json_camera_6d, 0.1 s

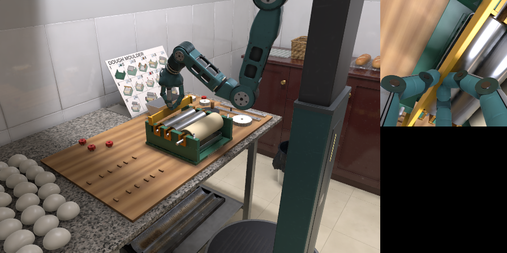R -73 -83 1274, 1 88 47, 78 29 -56, 1, tips 0 -14 152, 6 3 150, -6 3 152. Base. Camera 644, -1 -90 -44
{"arm": {"position": [-0.073, -0.083, 1.274], "rotation": [0.631, -0.373, 0.680, 0.776, 0.288, -0.561], "gripper": 0.001, "thumb": [0.000, -0.014, 0.152], "index": [0.006, 0.003, 0.150], "middle": [-0.006, 0.003, 0.152]}, "base": [0.000, 0.000, 0.000]}

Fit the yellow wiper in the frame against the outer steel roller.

{"arm": {"position": [-0.072, -0.081, 1.276], "rotation": [0.631, -0.373, 0.681, 0.776, 0.289, -0.561], "gripper": 0.008, "thumb": [0.000, 0.006, 0.141], "index": [-0.015, -0.012, 0.131], "middle": [0.008, -0.009, 0.141]}, "base": [0.000, 0.000, 0.000]}
